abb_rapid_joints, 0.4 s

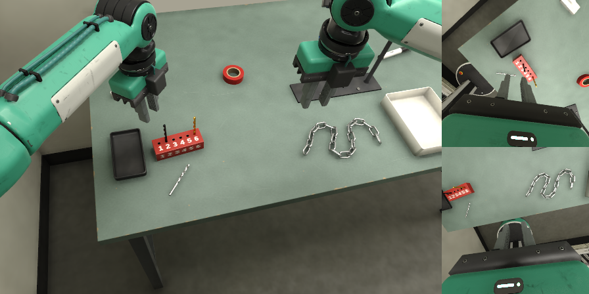R joints 99 31 -87 85 96 -98 57, 653 -152 257, 0 0 -100, -4 -100 0, 26. L joints 97 20 -101 59 103 -87 86, 753 148 177, -4 -4 -100, 75 -66 0, 24. Torso joints 653. Camera 303 147 715, 52 -19 -83, -25 -97 6
T_ROB_R: MoveAbsJ [98.6,31.1,-87.2,85.2,96.4,-97.7,56.9], vmax, fine, tool0;
T_ROB_R: g_MoveTo 26.4;
T_ROB_L: MoveAbsJ [97.2,19.9,-100.6,58.6,103.2,-86.7,86.5], vmax, fine, tool0;
T_ROB_L: g_MoveTo 23.6;
Set_torso [652.7];

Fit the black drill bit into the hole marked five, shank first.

T_ROB_R: MoveAbsJ [98.6,30.5,-87.2,84.9,96.5,-97.7,57.7], vmax, fine, tool0;
T_ROB_L: MoveAbsJ [93.0,13.8,-100.8,49.5,102.2,-84.3,92.0], vmax, fine, tool0;
